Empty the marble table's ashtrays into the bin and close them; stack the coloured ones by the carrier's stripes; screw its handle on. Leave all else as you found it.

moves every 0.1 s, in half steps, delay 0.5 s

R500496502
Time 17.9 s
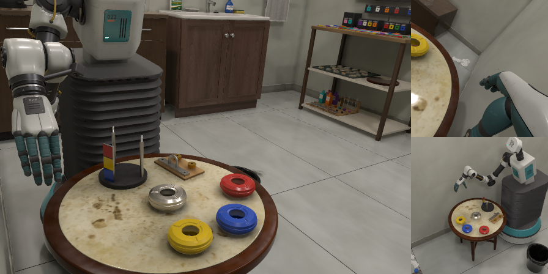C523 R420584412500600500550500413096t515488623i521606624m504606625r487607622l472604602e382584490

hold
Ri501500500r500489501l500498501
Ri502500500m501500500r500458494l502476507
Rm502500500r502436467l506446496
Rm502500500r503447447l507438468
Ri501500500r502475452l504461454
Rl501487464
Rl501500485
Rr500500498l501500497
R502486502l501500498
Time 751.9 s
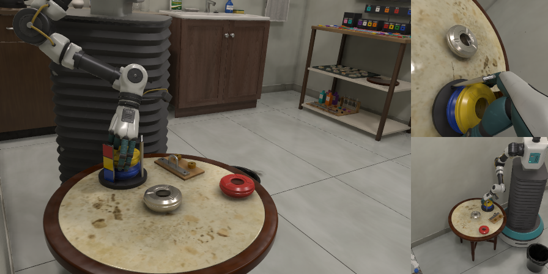C523 R443612482477597510514514402096t514491624i524603625m506601626r490543556l478542551e376530513

hold
hold
hold
hold
R502496500
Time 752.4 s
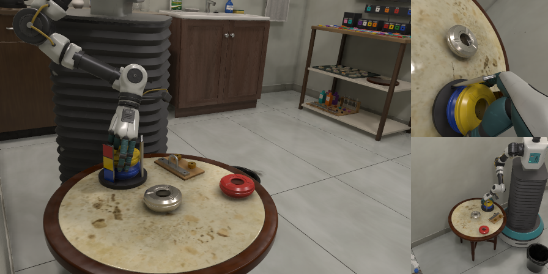C523 R443612482478597510514514402096t514488623i524605624m506605626r490543556l478542551e376530513

R502494498
R502482498
R500460500
R502436502i500501500m500501500r500499502l500499501
R502418502t500499500m500501499r500498504l501498503
R516418500r500496505l501497504
R544428496r500498506l501499505
R574460492500498500500t501500500m500501500r500499504
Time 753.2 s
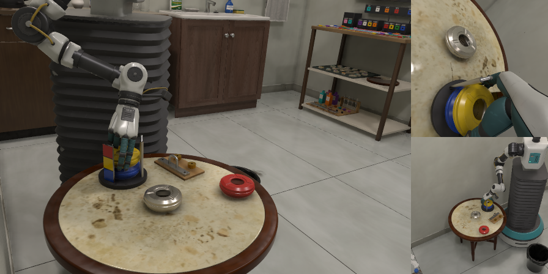C523 R443610481477597510514514402096t515489623i524606624m506605626r490543556l478542551e376529512

R598498490i500501500r500499503l500499503
R608524488r500500502l500500502
R614532488500498500500r500500502l500500502
R614532488
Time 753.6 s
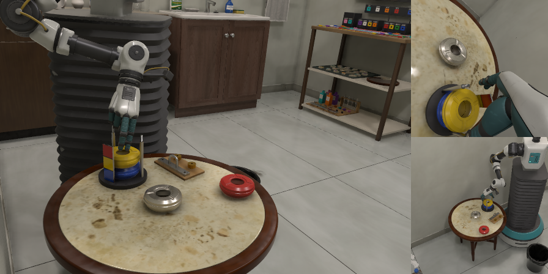C523 R444596481478597510514514402096t514488623i524605624m506606625r490541559l479540554e373522502

R614532488500498500500r500500502l500500501
R612530488498498500500
R610530488
R612530488498498500500
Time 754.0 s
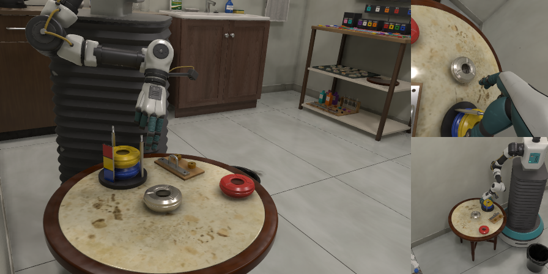C523 R465594478478597510515514402096t515488623i524606624m506607625r490540564l479539558e388534503

R612530488500496498500
R610530488
R606530488
R592524488
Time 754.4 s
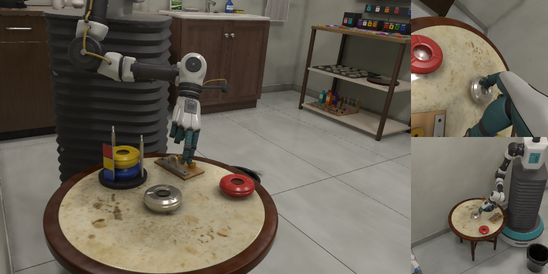C523 R488601476477597510516514402096t515488623i524606624m506607625r490540566l478539559e413546512

R568516492498498500500
R538508496
R516502500
hold
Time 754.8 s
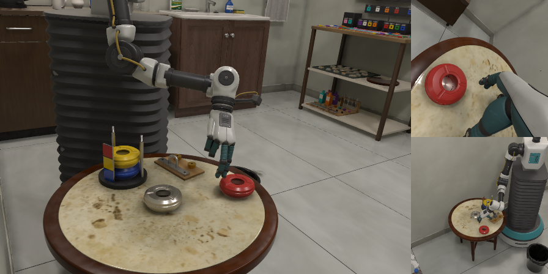C523 R509608473477597510518514403096t515488623i524606624m506607625r490540566l478539559e438548517

R496496500500500498500
hold
R498496500
hold
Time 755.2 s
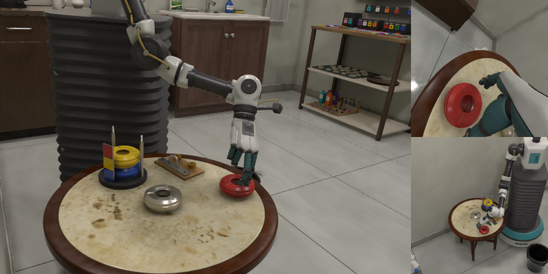C523 R524612471476597509519514403096t515488623i524606624m506607625r490540566l478539559e456544519

hold
hold
R498496500
hold
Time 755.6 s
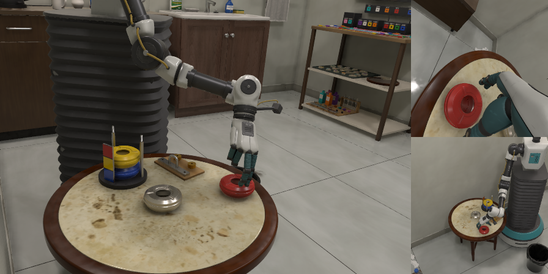C523 R524612471477597509519514403096t515488623i524606624m506607625r490540566l478539559e456544518

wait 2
R502510498
R506526496
R506532498
R502530500
R498526502
R498522502
R500514502
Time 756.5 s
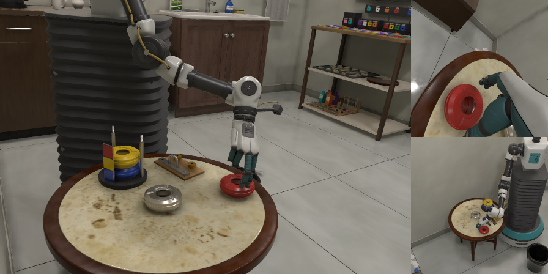C523 R525614470477597509519514403096t515488623i524606624m506607625r490540566l478539559e457544518

R500510502
R498508504
R498504504
hold
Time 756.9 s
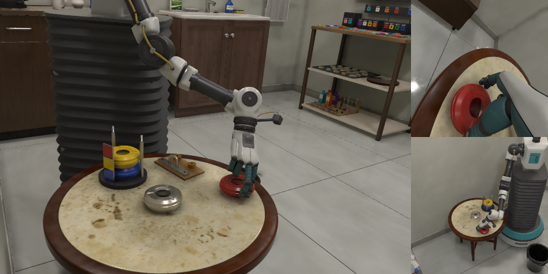C523 R525620470477597509519514403096t515488623i524606624m506607625r490540566l478539559e461542519

hold
hold
R498496502t500514501i500485501m500488500
hold
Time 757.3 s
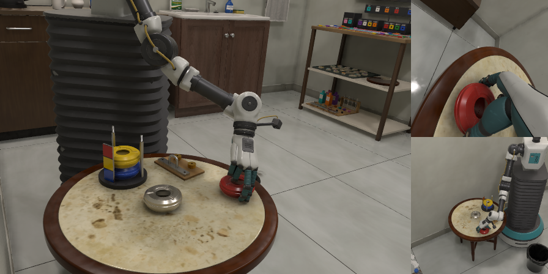C523 R525624470477597509519514403096t515488623i524606624m506607625r490540566l478539559e463541519

Rt500508502i500494501m500489500
Ri499499501m500501500
Rt501516506i499495502m500498501r500501498l501500498
Rt501524505i499489503m500493501r500500497
Rt501524503i499487502m500490500l501501497
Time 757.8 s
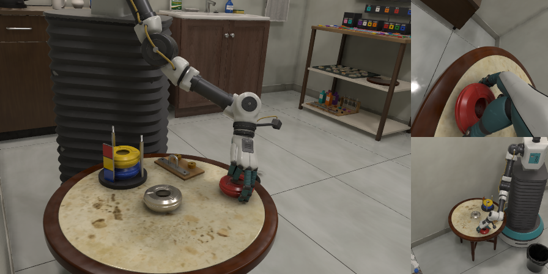C523 R525624470477597509519514403096t515490622i524600625m506601625r490540566l478539559e463541519

Rt501524503i499486502m500489500r500500497
Rm500490500r500500497l500500498
Rr500500497l500500498
Rr500500497l500500498
